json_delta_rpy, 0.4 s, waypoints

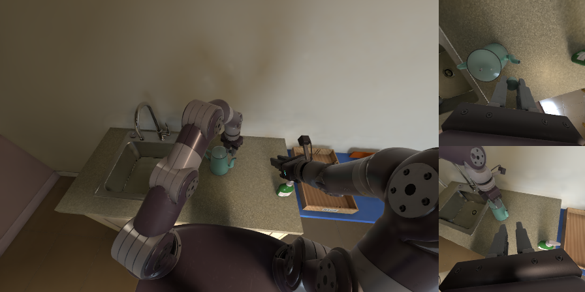R 386 -153 404, 64 37 -67, 50 -87 0, 21. L 534 20 230, 1 -1 -100, -48 -88 1, 23. Base. Camera 17 9 926, 61 8 -78, 13 -99 0

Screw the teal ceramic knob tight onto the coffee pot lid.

{"right": {"position": {"x": 0.0, "y": 0.8, "z": 0.0}}, "left": {"position": {"x": 37.7, "y": 60.6, "z": 2.1}, "rotation": {"roll": 0.2, "pitch": -0.1, "yaw": 4.8}, "grip": 0.00}, "base": {"forward": 0.1, "left": 0.1, "turn_left": 0.0}}
